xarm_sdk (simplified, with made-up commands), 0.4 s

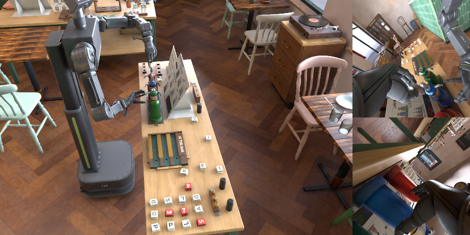R 369 -38 111, 100 -1 0, 1 100 0, 81, tips 13 -8 104, 18 87 105, 3 87 105, -11 87 102, -23 85 87. L 425 3 373, -1 1 -100, -25 97 1, 10, tips 12 -28 104, 20 -53 105, 6 -50 105, -8 -35 47, -18 -35 43. Base. Camera 414 -1614 1312, 8 74 -66, 99 -12 -1
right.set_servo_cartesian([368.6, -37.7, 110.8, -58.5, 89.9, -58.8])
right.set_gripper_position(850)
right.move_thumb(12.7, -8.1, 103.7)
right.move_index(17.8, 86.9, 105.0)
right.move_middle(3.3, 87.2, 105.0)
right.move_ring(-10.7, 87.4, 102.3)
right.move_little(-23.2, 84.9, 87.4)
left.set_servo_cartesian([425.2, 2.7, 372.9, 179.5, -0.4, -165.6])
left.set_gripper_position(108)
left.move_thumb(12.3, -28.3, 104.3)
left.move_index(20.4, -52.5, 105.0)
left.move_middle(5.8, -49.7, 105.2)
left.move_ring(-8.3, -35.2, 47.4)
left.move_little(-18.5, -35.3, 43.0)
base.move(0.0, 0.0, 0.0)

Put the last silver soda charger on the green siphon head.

right.set_servo_cartesian([368.6, -38.0, 110.9, -67.5, 89.9, -67.8])
right.move_thumb(12.8, -8.8, 103.9)
right.move_index(17.8, 87.3, 104.9)
right.move_middle(3.3, 87.5, 105.0)
right.move_ring(-10.7, 87.5, 102.3)
right.move_little(-23.5, 86.3, 86.3)
left.set_servo_cartesian([434.2, -113.0, 341.0, 179.9, -0.3, -167.8])
left.set_gripper_position(0)
left.move_thumb(12.7, -42.2, 99.4)
left.move_index(19.3, -46.0, 102.5)
left.move_middle(5.2, -41.7, 101.5)
left.move_ring(-8.4, -35.4, 47.3)
left.move_little(-18.1, -34.5, 43.0)
